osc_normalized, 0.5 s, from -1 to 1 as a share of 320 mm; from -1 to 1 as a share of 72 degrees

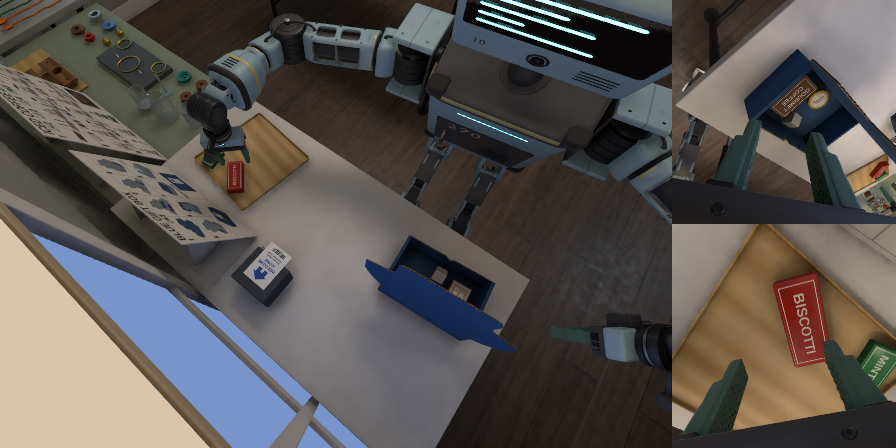R 459 -614 109, -2 1 -100, 58 -82 -2, 67. L 525 295 262, -1 -44 -90, 52 -77 37, 40. Base. Camera 789 -59 915, -34 -21 -92, -50 87 -1

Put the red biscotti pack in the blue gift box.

[-0.002, -0.054, -0.001, -0.003, 0.000, 0.015, -0.21, 0.000, 0.000, 0.000, 0.000, 0.000, 0.000, 0.27, 0.000, 0.000, 0.000]
